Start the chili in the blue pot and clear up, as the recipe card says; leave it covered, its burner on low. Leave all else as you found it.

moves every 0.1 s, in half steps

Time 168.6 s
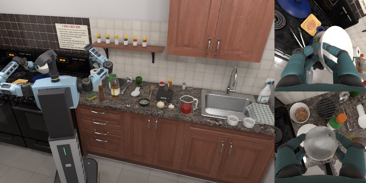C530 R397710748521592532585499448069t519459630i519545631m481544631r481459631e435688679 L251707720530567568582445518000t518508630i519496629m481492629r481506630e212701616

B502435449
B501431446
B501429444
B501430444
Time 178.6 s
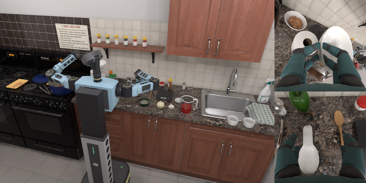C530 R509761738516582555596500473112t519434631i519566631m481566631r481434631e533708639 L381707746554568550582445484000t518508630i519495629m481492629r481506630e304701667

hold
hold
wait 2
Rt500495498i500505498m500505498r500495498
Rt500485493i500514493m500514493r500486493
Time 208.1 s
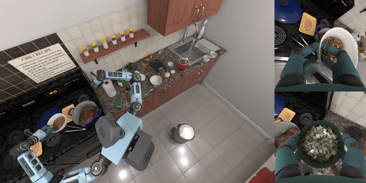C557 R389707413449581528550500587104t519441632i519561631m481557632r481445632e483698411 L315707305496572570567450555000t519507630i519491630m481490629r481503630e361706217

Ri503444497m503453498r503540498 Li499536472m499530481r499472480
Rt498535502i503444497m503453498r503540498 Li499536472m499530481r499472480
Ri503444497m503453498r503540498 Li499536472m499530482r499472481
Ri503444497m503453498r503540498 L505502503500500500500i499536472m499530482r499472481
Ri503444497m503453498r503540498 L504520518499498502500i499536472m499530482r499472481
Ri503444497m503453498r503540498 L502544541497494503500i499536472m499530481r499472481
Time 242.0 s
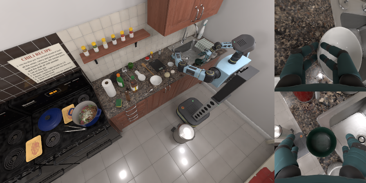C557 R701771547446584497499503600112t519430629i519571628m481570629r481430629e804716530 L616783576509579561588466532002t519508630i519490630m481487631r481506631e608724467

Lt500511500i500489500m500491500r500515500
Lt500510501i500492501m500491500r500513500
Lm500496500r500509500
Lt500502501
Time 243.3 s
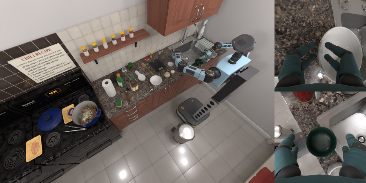C557 R701771547446584497499503600112t519430629i519571628m481570629r481430629e804716530 L615783576509579561588466532021t519519631i519481631m481481631r481519631e607724467

hold
R480492493500496500500t500492495i500507495m500508494r500492495 L497488495
R458482487500492502500 L495474495
R425468477501486504500e440508549 L490450494502502501500
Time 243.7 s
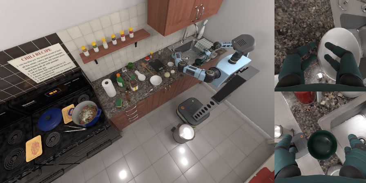C557 R697769546446584496497503600112t519423624i519576625m481576625r481424625e802717532 L615781575509579561588466532021t519519631i519481631m481481631r481519631e607723466

R398456471499482506500e420510560 L491432496
R382450464500478508500 L495424497
R378448461500474508500i500501500m500501500 L501430498
R377446459500472510500 L503452497
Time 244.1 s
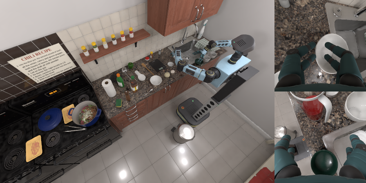C557 R677761540444582488483503599112t519422624i519578623m481578623r481422624e787719542 L614769575509578561589466531021t519519631i519481631m481481631r481519631e605718465

R377446459500470510500 L503476497
R377446457501470512500
R375448458501470512500
R376452454500474510500
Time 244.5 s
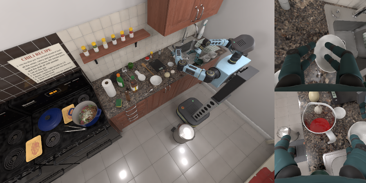C557 R656752534443579478465501594112t519422624i519578624m481578624r481422624e766719549 L614767576509579561589466531021t519519631i519481631m481481631r481519631e604717465

R380456453500480508500 L501498496
R400466458501486506500
R425476469501490506500
R457486482
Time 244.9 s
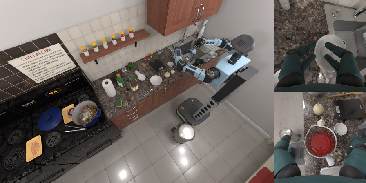C557 R639747527443577472457501590112t519422624i519578624m481578624r481422624e746718549 L614767575509578561589466531021t519519631i519481631m481481631r481519631e604717465

hold
hold
hold
hold
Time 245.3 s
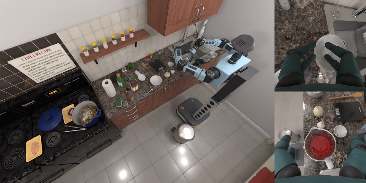C557 R637746527442577472457500590112t519422624i519578624m481578624r481422624e744718548 L614767575509578561589466531021t519519631i519481631m481481631r481519631e604717465

hold
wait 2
R504500499
hold
hold
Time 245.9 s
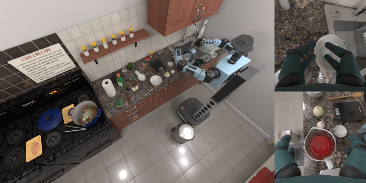C557 R638746527442577472457500590112t519422624i519578624m481578624r481422624e744718548 L614767575509578561589466531021t519519631i519481631m481481631r481519631e604717465

hold
R499522496
R495548495
R495568495
R497572497
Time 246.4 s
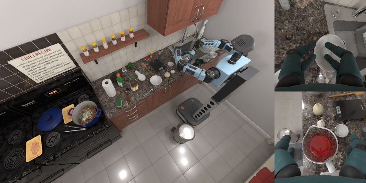C557 R637753526442577472457500590112t519422624i519578624m481578624r481422624e744721548 L614767575509578561589466531021t519519631i519481631m481481631r481519631e604717465

R501566498
R501556498
R501540498
R501526498
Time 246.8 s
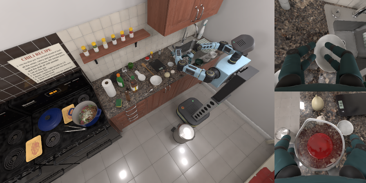C557 R636763526442577472457500590112t519422624i519578624m481578624r481422624e745726547 L614767575509579561589466531021t519519631i519481631m481481631r481519631e604717465

R501514498
R501506498
hold
Rt500504503i500495503m500495503r500504503
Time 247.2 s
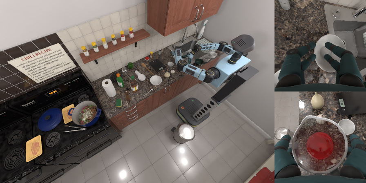C557 R636765526442577472457500590112t519422624i519578624m481578624r481422624e745727547 L614767575509578561589466531021t519519631i519481631m481481631r481519631e604717465

hold
Rt500504503i500495503m500495503r500504503
Rt500505503i500496503m500496503r500505503
Rt500505503i500496503m500496503r500505503
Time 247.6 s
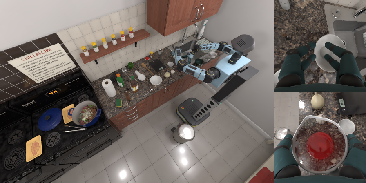C557 R636765526442577472457500590112t519427627i519573627m481573627r481427627e745727547 L614767575509578561589466531021t519519631i519481631m481481631r481519631e604717465

Rt499500500i500496503m500496503r500505503
Rt500499499i500500499m500494503r500505503
Ri500500499m500494502r500505502
Rm500494502r500505502
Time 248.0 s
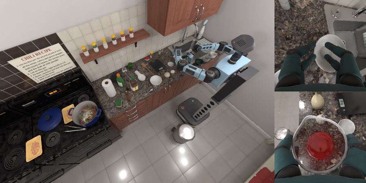C557 R636765526442577472457500590112t519426627i519573627m481567630r481432630e745727547 L614767575509578561589466531021t519519631i519481631m481481631r481519631e604717465

Rr500501500
Rt500499500i500501500m500494501r500499500
Rt500503501i500495502m500492502r500509503
Rt500516505i500477507m500475505r500529506
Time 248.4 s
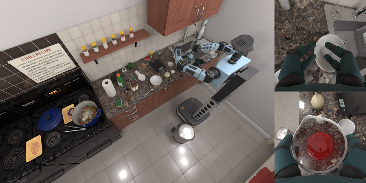C557 R636765526442577472457500590112t519426627i519572627m481562631r481432630e745727547 L614767575509578561589466531021t519519631i519481631m481481631r481519631e604717465

Rt500528507i500459507m500458503r500548504
Rt500530507i500455506m500451501r500553502
Ri500456505m500450500
Rt499525506i500456505r500550501
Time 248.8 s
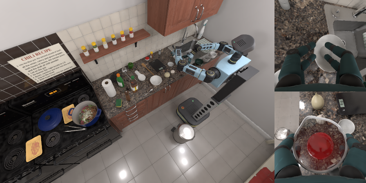C557 R637764526442576472457500590112t520434629i519567629m481561632r481438632e745726547 L614767575509579561589466531021t519519631i519481631m481481631r481519631e604717465

Rm500451500
hold
hold
R499494494e496490501 L486496477498496499500t500512500i500488500m500488500r500512501
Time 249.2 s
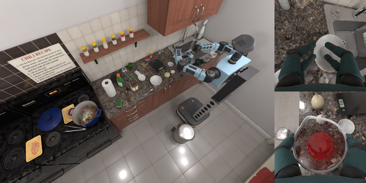C557 R637764526442576472457500590112t520434629i519567629m481561632r481438632e745726547 L614767575509579561589466531021t519519631i519481631m481481631r481519631e604717465

R497484495 L472494453494494499500t500518500i500482500m500482500r500518501
R497464495 L451490417491488498500t500516500r500516500
R497444495500498500500 L439486391489486498500
R501436494 L429484373487484497500
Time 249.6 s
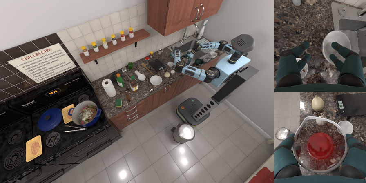C557 R636760526442577472457500590112t520434629i519567629m481561632r481438632e744724548 L607766565506581559586466538055t519536631i519465631m481465632r481535631e597715455

R503438495 L427484367485482497500
R503458497 L425488368485482497500e459480397
L426490370485482497500
L426490370485482497500
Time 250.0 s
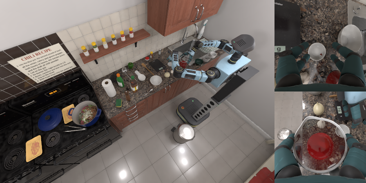C557 R636753526442577472456500590112t520434629i519567629m481561632r481438632e744720548 L596764545501584554582468548057t519537631i519464631m481463631r481537631e589711436

Rt498524505i501456505m501450500r501550501 L426492370483482498500
L425492368483482498500
L427494367485482497500
L427496367485482497500
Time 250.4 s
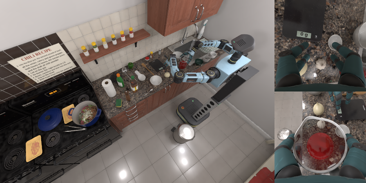C557 R636753526442577472456500590112t519434629i519567629m481561632r481438632e744720548 L581763520497589545575472560057t519537631i519464631m481463631r481537631e587710418

L426498370485484497500
L426498370485484497500
L426498370485482497500
L425498368485482497500
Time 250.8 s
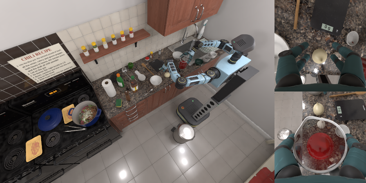C557 R636753526442577472456500590112t519434629i519567629m481561632r481438632e744720548 L567763498494592538568476569057t519537631i519464631m481463631r481537631e589710402

L425498368485482497500
Rt498523505i501457505m501449500r501550501 L425498368485482497500
L425498368485482499500
L426498370485482499500
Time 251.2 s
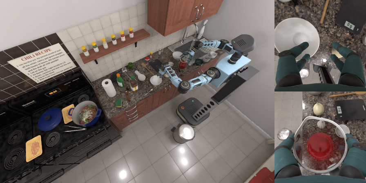C557 R636753526442577472456500590112t519434629i519567629m481561632r481438632e744720548 L554763475492595530560481578057t519537631i519464631m481463631r481537631e593710390

Ri501457505m501449500r501550501 L425498368485482499500
Ri501456505m501449500r501550501 L425498368485482497500
Ri501456505m501449500r501550501 L425498368485482497500e513504478
Ri501457505m501449500r501550501 L426496370485482499500e508506484
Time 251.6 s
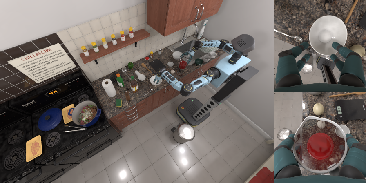C557 R636753526442577472456500590112t519434629i519567629m481561632r481438632e744720548 L540763453491597521551486585057t519537631i519464631m481463631r481537631e597710384

Ri501457505m501449500r501550501 L426498370485482499500e504506491
Ri501457505m501449500r501550501 L426496370485482499500e500502498
Ri501457505m501449500r501550501 L425498368485482499500
Ri501457505m501449500r501550501 L426498370485482499500
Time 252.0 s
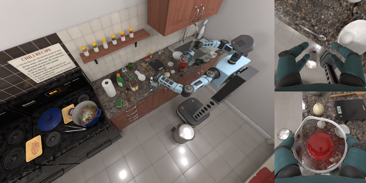C557 R636753526442577472456500590112t519434629i519567629m481561632r481438632e744721548 L527763431490599513542493591057t519537631i519464631m481463631r481537631e598711382

Ri501457505m501449500r501550501 L429498373485482499500
Ri501457505m501449500r501550501 L439498391487486499500
Ri501457505m501448500r501550501 L455498416490488500500
Ri501457505m501448500r501550501 L476498450
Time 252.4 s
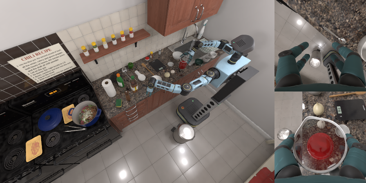C557 R636753526442577472456500590112t519434629i519567629m481561632r481438632e744721548 L516763413491599506534498594057t519537631i519464631m481463631r481537631e595711387

Ri501457505m501448500r501550501
Ri501457505m501448499r501550501 L501496494
Rt498522505i501457505m501448499r501550501
Ri501457505m501448499r501550501
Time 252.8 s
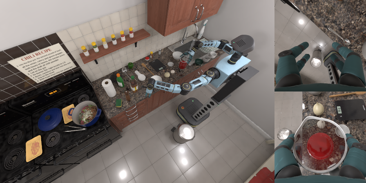C557 R636753526442577472456500590112t519434629i519567629m481561632r481438632e744721548 L514763409490599503532500595057t519537631i519464631m481463631r481537631e594711388

Ri501457505m501448499r502550501
Ri501457505m501448499r502550501
R506496499i501457505m502448499r502550501
Ri502457505m502448499r502550501 L506496501
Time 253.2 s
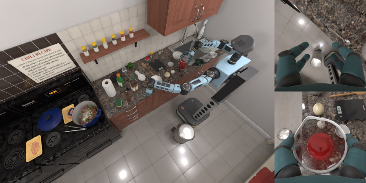C557 R636753526442577472456500590112t519434629i519567629m481561632r481438632e744721548 L514763409490599503532500595057t519537631i519464631m481463631r481537631e594711388

Ri502457505m502448499r502550501
Ri502457505m502448499r502550501
Ri502457505m502448499r502550501
Ri502457505m502448499r502550501 L504498499
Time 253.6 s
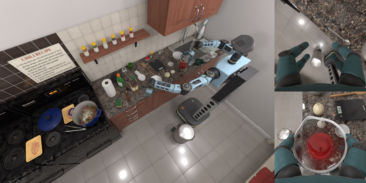C557 R636753526442577472456500590112t519434629i519567629m481561632r481438632e744721548 L514763409490599503532500595057t519537631i519464631m481463631r481537631e594711388

Ri502457505m502448499r502550501
Ri502457505m502448499r502550501 B498500500
Ri502457505m502448499r502550501 B494500499
R506494499i502457505m502447499r502550501 B486499499
